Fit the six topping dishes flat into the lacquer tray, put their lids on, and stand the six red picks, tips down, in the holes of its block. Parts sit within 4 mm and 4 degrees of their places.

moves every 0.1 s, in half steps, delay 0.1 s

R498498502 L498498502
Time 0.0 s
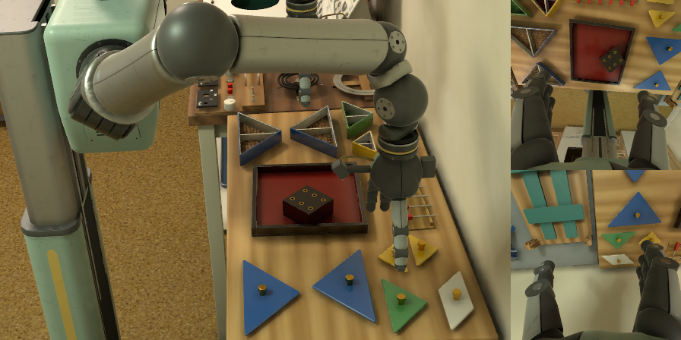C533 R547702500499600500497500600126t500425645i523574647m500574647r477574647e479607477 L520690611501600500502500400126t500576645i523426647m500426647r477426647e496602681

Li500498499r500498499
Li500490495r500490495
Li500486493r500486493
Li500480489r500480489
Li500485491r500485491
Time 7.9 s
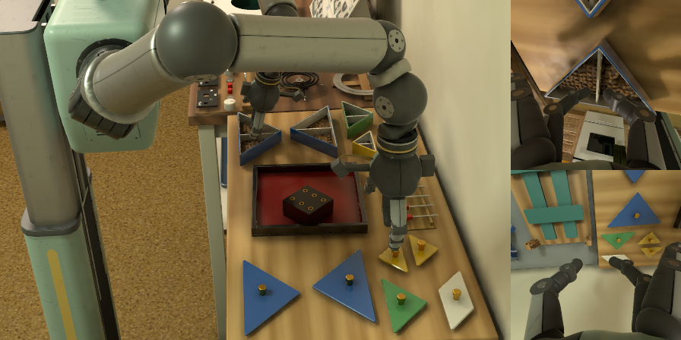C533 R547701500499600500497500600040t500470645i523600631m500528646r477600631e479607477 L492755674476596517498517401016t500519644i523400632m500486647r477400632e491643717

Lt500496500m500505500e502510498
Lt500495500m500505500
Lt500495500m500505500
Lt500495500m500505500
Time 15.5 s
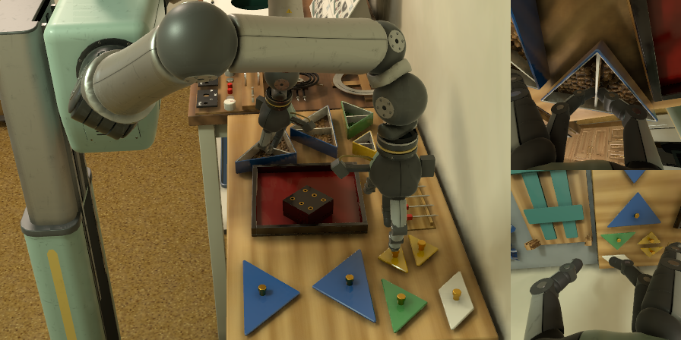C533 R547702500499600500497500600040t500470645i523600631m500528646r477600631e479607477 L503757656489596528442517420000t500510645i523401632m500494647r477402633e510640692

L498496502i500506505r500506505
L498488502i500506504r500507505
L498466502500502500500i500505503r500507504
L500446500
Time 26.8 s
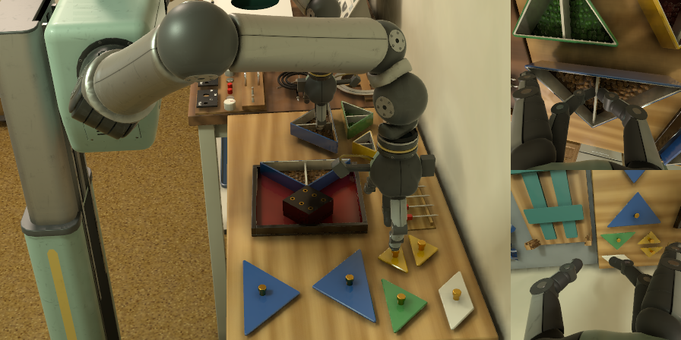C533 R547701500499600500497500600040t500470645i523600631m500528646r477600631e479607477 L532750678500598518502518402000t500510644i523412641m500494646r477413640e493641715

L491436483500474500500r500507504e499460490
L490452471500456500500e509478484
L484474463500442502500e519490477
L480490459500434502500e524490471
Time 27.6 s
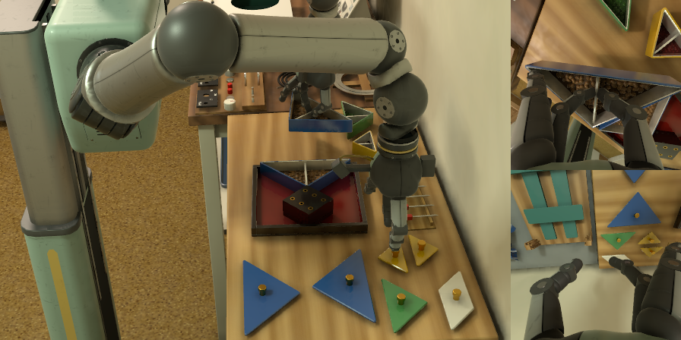C533 R547702500499600500497500600040t500470645i523600631m500528646r477600631e479607477 L526738663488599512571517432000t500510644i523416643m500494646r477421645e498632707

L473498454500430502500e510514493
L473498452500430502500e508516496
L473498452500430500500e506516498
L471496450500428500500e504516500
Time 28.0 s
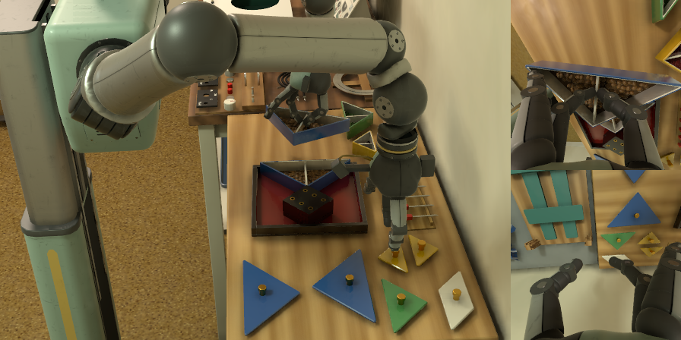C533 R547702500499600500497500600040t500470645i523600631m500528646r477600631e479607477 L521738652483598504596517477000t500510644i523416643m500494646r477421645e499635707

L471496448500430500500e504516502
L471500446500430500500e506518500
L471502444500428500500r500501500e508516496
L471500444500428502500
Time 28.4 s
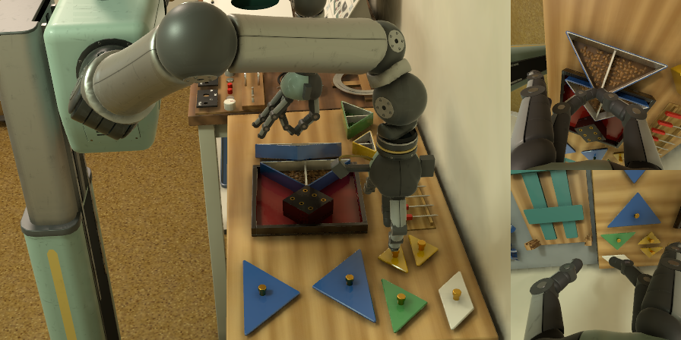C533 R547701500499600500497500600040t500470645i523600631m500528646r477600631e479607477 L515738640484599495594517529000t500508644i523416643m500496645r477421645e500639707

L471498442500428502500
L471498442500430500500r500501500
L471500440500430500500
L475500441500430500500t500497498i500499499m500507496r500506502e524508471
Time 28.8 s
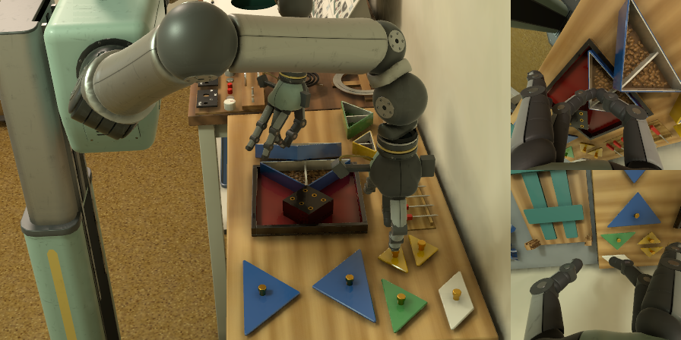C533 R547702500499600500497500600040t500470645i523600631m500528646r477600631e479607477 L509738627489599488566517573000t500508644i523416643m500496645r477422645e504642703

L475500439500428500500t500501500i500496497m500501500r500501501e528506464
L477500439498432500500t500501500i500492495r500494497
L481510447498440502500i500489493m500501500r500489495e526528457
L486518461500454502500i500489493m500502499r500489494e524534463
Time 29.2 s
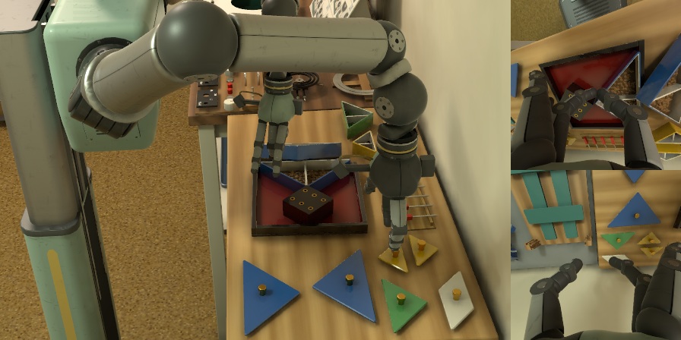C533 R547702500499600500497500600040t500470645i523600631m500528646r477600631e479607477 L505738613497598483521517596000t500510644i523414642m500495646r477421645e510645694

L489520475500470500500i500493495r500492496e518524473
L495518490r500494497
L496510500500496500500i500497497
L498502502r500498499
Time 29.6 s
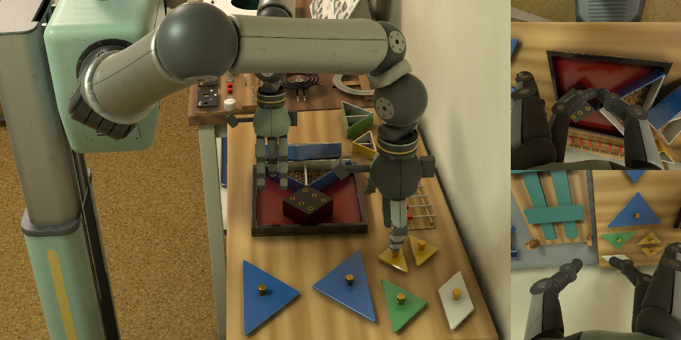C533 R547702500499600500497500600040t500470645i523600631m500528646r477600631e479607477 L503743608500599483503517598000t500510644i523407637m500495646r477411639e512649690

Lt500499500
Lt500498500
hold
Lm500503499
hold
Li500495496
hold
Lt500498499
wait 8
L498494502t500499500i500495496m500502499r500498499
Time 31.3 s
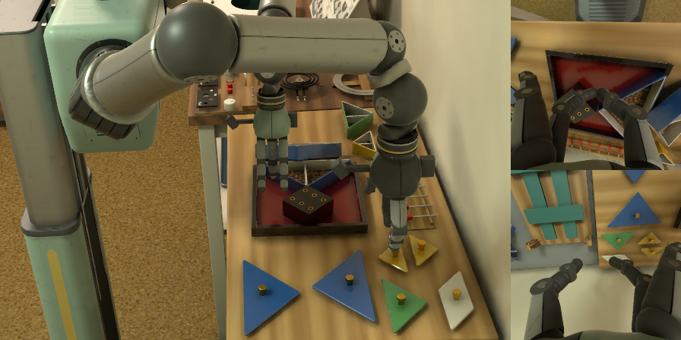C533 R547702500499600500497500600040t500470645i523600631m500528646r477600631e479607477 L503743609500599483502517598000t500510644i523409638m500495646r477410639e512649690

L498488504t500505500i500493495m500494500r500494496
L498486502t500512501i500494496m500485501r500491493
L498486502t500514501i500489491m500483501r500494495
L498490502i500493494r500496496
